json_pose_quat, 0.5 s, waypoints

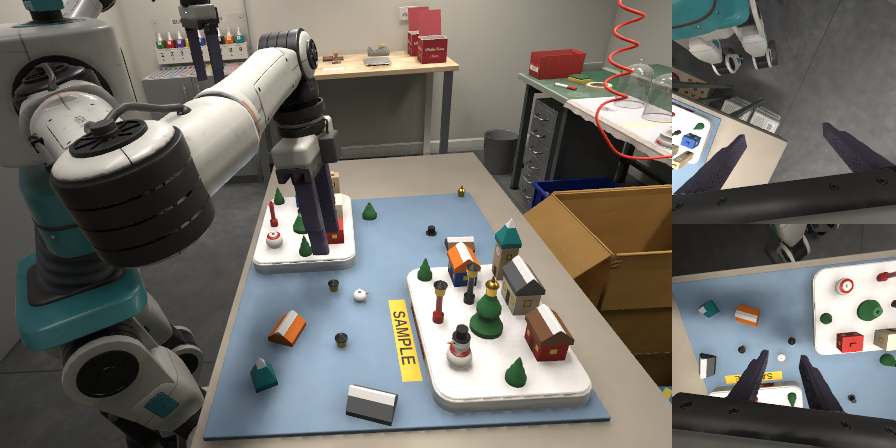R 313 -375 129, 8 -8 -99, 73 68 1, 52. L 373 235 264, 0 0 -100, 0 100 0, 128. Base. Camera 42 -856 473, 45 74 -51, 83 -55 -6
{"right": {"position": [0.313, -0.375, 0.129], "rotation": [0.052, 0.400, 0.915, -0.019], "gripper": 0.052}, "left": {"position": [0.373, 0.235, 0.264], "rotation": [0.000, 0.000, -1.000, 0.001], "gripper": 0.128}, "base": [0.000, 0.000, 0.000]}

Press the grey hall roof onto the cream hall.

{"right": {"position": [0.254, -0.547, 0.102], "rotation": [0.012, 0.426, 0.905, -0.004]}, "left": {"rotation": [0.000, 0.000, -1.000, 0.000]}}
